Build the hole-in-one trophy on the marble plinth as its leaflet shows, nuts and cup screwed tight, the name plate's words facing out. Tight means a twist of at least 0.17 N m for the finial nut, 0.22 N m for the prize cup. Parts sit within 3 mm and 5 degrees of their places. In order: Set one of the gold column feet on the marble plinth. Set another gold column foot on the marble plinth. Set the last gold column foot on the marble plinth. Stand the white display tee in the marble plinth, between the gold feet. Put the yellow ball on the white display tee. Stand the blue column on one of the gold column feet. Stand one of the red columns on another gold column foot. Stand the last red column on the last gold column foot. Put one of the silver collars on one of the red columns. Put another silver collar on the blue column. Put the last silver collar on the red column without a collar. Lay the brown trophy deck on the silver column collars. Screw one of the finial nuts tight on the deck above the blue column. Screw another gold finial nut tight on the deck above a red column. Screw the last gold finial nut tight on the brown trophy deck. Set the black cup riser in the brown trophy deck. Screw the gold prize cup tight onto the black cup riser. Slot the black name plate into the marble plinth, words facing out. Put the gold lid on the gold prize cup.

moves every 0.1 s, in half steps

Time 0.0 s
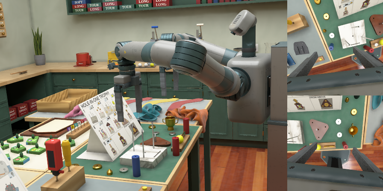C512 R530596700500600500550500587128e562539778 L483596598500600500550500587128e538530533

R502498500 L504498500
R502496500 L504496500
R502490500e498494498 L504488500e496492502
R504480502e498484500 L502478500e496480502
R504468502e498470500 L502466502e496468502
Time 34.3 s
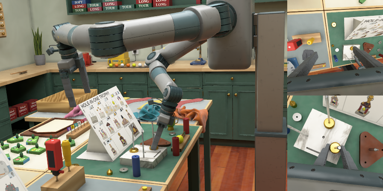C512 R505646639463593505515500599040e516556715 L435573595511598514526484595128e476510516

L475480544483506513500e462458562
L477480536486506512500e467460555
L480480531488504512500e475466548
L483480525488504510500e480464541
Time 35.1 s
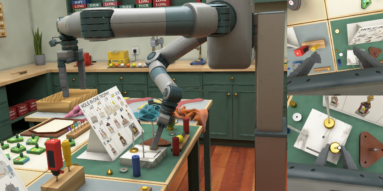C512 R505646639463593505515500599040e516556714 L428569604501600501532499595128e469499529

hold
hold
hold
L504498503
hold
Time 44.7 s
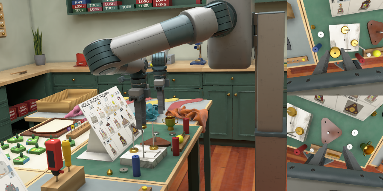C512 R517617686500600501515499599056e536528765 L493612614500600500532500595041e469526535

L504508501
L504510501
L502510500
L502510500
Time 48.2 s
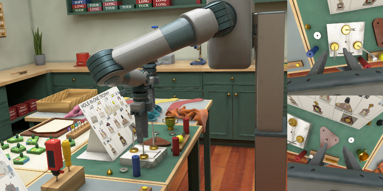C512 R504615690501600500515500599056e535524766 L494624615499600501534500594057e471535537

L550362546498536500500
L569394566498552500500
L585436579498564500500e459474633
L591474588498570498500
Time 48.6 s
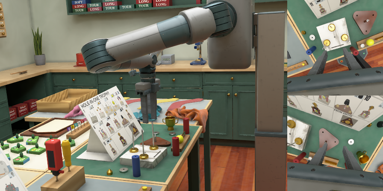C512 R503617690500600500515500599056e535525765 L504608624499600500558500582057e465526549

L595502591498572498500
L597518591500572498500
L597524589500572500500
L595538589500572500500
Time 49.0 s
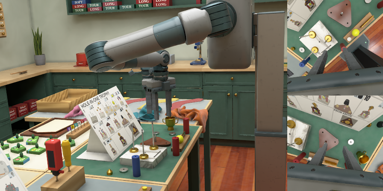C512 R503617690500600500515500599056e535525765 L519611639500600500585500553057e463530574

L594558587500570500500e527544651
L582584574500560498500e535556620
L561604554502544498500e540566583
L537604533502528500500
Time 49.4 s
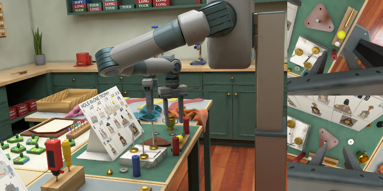C512 R503617691500600500515500599056e535525765 L531624651500600499597500524057e468538596

L520586514
L507556503
L504530499
hold
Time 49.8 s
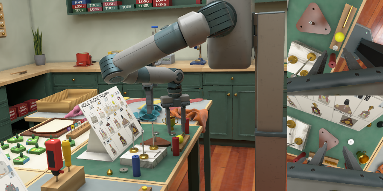C512 R503617690500600500515500599056e535525765 L532633652500600499598500520057e471545598

hold
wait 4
R503498496 L501498496
hold
hold
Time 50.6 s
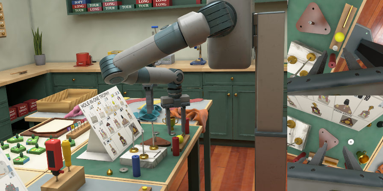C512 R503617690500600500515500599056e535525765 L532633652500600500598500520057e471546598

R501498496
hold
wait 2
L502518498500500500484
L502536498
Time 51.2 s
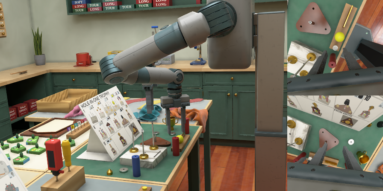C512 R503617690500600500515500599056e535525765 L532634652500600500598500520053e471546598

L504560499
L502568500
L502562500
L502548498
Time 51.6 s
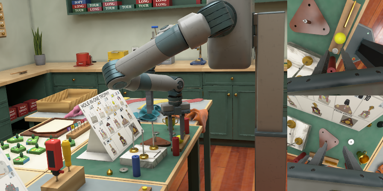C512 R503617690500600500515500599056e535525765 L532644652500600499598500520041e474552597

L502528498e505510497
hold
hold
hold
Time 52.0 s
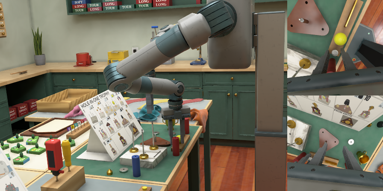C512 R503617690500600500515500599056e535525765 L533647652500600500598500520041e475553597

hold
L500498498500500500460
hold
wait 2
L502496498
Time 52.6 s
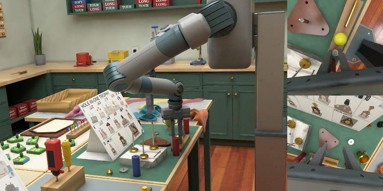C512 R503617690500600500515500599056e535525765 L532647652500600500598500520022e475553597

L502478498
L502454498
L500414498
L498378498500498500500e466426508
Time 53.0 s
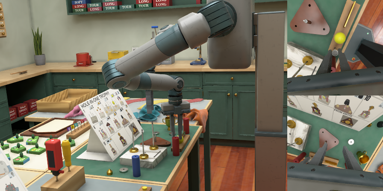C512 R503617690500600500515500599056e535525765 L532639652500600500598500520022e473550597

L489350492500492500500e458406498
L477338481500486500500e454394483
L453344467498472500500e452392450
L432358453498458500500e453396416
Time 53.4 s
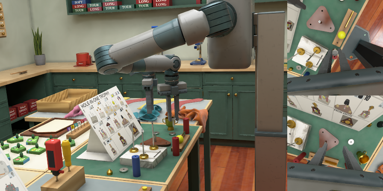C512 R503617690500600500515500599056e535525765 L528615649500600500596500529022e467535595

L412388439498446500500e459410382
L399418430500438500500e471428360
L394450427500436500500
L392476427500434500500
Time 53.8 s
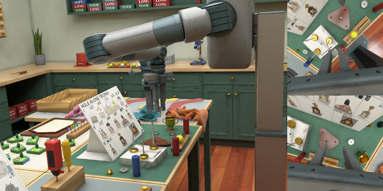C512 R503617690500600500515500599056e535525765 L512602639500600500581500558022e461523576

L395516430500436500500
L402558435500440500500
L424606449500452500500
L450638464500468502500e528578446
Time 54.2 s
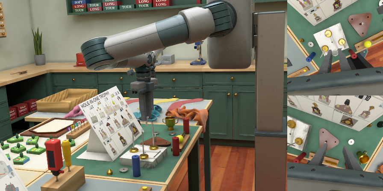C512 R503617690500600500515500599056e535525765 L497612630501600500559499580022e463525555

L473652481500482502500e526586478
L489646492e525582498
L498618498
L502584498
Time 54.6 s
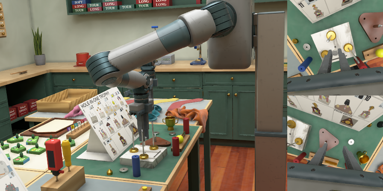C512 R503617690500600500515500599056e535525765 L495634628501600500555500584022e467538552

L504548499
hold
hold
hold
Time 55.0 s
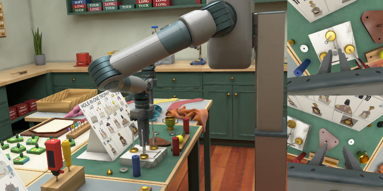C512 R503617690500600500515500599056e535525765 L495638628500600500555500583022e469542553

hold
hold
hold
L502498500
L502498502
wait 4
L502502498
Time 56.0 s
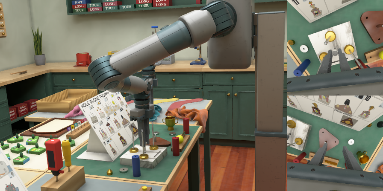C512 R503617690500600500515500599056e535525765 L495638628500600500555500583022e469542553

L504506499
L504510499
L502510498
L502510500
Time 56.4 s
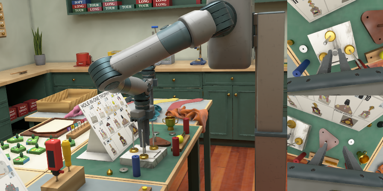C512 R503617690500600500515500599056e535525765 L495639628500600500555500583022e469543553

L502510500
L502512500
L502512498
L502512500
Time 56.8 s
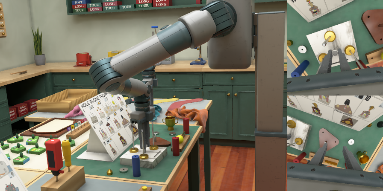C512 R503617690500600500515500599056e535525765 L495641628500600500555500583022e470544553

L502510500
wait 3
L502500498500500500537
hold
hold
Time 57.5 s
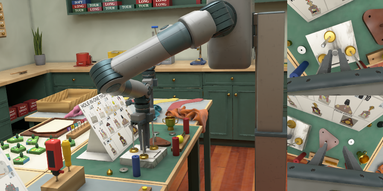C512 R503617690500600500515500599056e535525765 L495643628500600500555500583022e470545553

hold
hold
hold
L502494500
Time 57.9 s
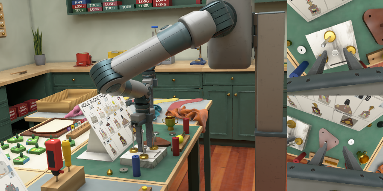C512 R503617690500600500515500599056e535525765 L495643628500600500555500583059e470545553

L502476500
L502448500
L500404500e478442496
L502364500e472418495
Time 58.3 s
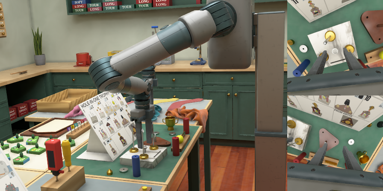C512 R503617690500600500515500599056e535525765 L495637628500600500555500583059e469542553

L509338508500502500500e469404504
L523330517500504500500e469402523
L552348540498510500500
L579376566498514500500
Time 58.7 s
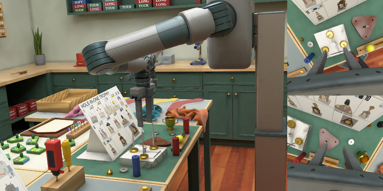C512 R503617690500600500515500599056e535525765 L498612631500600501556499583059e464527555

L607428589498520500500
L625476605498522500500
L632518610498524500500
L632546610500524500500e535562685
